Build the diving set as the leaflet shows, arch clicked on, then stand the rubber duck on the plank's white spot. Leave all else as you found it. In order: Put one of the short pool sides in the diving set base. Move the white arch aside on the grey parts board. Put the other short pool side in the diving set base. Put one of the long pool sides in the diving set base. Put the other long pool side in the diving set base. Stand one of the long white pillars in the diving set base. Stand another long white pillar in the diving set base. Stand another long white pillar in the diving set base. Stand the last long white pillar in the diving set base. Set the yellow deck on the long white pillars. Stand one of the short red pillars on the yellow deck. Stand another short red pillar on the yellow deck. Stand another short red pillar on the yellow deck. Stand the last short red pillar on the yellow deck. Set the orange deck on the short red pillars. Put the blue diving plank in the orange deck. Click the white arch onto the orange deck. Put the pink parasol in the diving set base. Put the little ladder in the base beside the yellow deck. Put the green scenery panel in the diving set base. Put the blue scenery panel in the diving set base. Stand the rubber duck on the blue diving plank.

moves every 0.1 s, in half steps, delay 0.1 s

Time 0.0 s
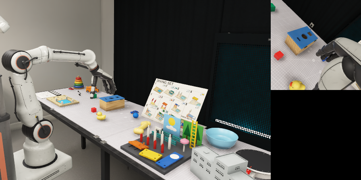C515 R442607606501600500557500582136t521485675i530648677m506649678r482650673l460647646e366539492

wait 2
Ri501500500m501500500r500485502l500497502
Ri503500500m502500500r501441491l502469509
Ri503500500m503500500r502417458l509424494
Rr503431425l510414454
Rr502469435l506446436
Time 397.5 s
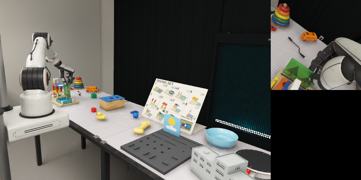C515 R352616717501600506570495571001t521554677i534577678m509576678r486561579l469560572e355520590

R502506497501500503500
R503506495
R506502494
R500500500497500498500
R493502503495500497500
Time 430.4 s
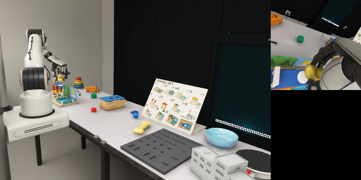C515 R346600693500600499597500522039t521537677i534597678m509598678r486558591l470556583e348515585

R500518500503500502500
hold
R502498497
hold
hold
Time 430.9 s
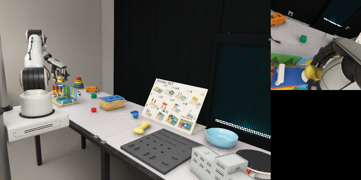C515 R345603693500600500597500523039t521537677i534597678m509598678r486558592l470556583e348516585

R502506501
R503514502
R503518502
R502516501
R501512498
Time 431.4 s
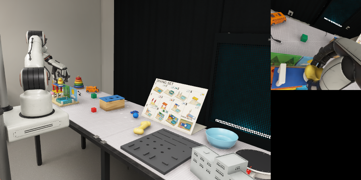C515 R345607694500600500597500523039t521537677i534597678m509598678r486558592l470556583e348518586

R501506498t500501500m500499500
R499502497t500498500i500503500m500503500r500499501l500500501
Rt500491500i500509500m500509500r500499502
Rt500486500i500513500m500512500l500499502
Rm500510500
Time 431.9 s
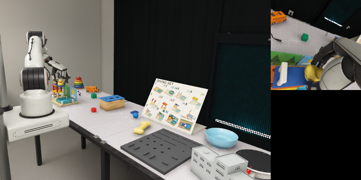C515 R345609694500600500597500523051t521531677i534603678m509604678r486557593l470556584e347519587

hold
hold
hold
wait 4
R502484497
R502468497
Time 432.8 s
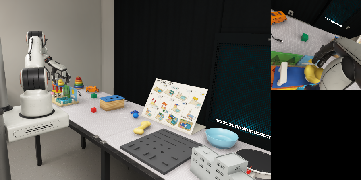C515 R345608694500600500597500523067t521522677i534611678m509611678r486557593l470555585e347519587

R501452498
R501448498
R503446495
R506448490
R519450476
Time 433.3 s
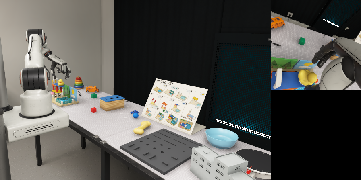C515 R346596694500600500597500523067t521522677i534611678m509611678r486557593l470555585e348515585

R535454460
R549452448
R556450440
R555454442
R548460447
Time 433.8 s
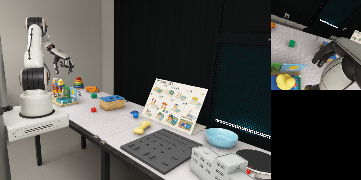C515 R357583682499600501597501523067t521522677i534611678m509611678r486557593l470555585e355499573

R536470459
R524480475
R512492488
R503496495
hold
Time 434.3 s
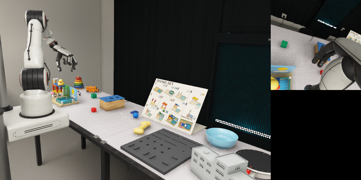C515 R364577674499600500597501523067t521522677i534611678m509611678r486557593l470555585e360491564

hold
hold
hold
hold
hold
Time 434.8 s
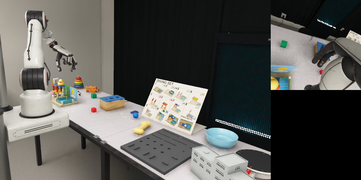C515 R364577674500600500597500523067t521522677i534611678m509611678r486557593l470555585e360491564

hold
hold
hold
hold
hold
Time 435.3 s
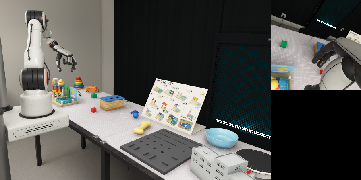C515 R364577674500600500597500523067t521522677i534611678m509611678r486557593l470555585e360491564

done
